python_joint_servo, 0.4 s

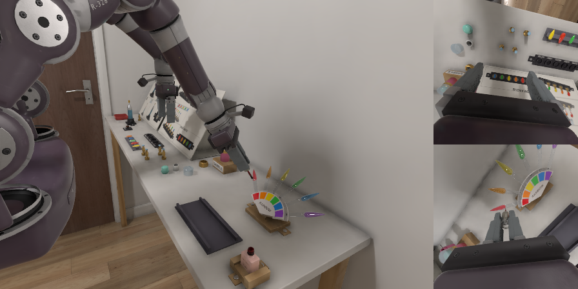R joints -22 32 16 95 -62 27 -62, 556 -87 962, 49 -24 -84, -63 -76 -15, 17. L joints 16 19 25 81 0 54 -16, 472 307 1016, 0 0 -100, 0 100 0, 94. Torso joints 707. Base. Camera 178 -574 1231, 48 81 -33, 86 -50 4
right.servo_j([-0.380, 0.556, 0.273, 1.667, -1.078, 0.473, -1.087])
right.gripper.move(0.017)
left.servo_j([0.279, 0.329, 0.441, 1.422, 0.000, 0.949, -0.279])
left.gripper.move(0.094)
torso.move(0.707)
base.move(0.000, 0.000, 0.000)

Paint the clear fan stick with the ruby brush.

right.servo_j([-0.375, 0.572, 0.276, 1.652, -1.087, 0.469, -1.083])
right.gripper.move(0.012)
